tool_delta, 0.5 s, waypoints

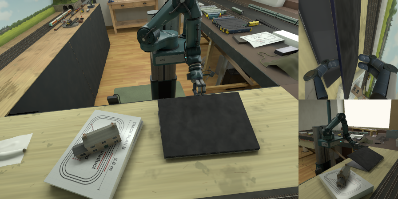R 205 484 511, 5 65 -76, 5 -76 -64, 38, tips 0 -26 107, 10 27 109, -10 26 109. Camera 609, -5 69 72, 100 7 0

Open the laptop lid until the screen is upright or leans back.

R500530492494499501485t500507497i500500500m500500500
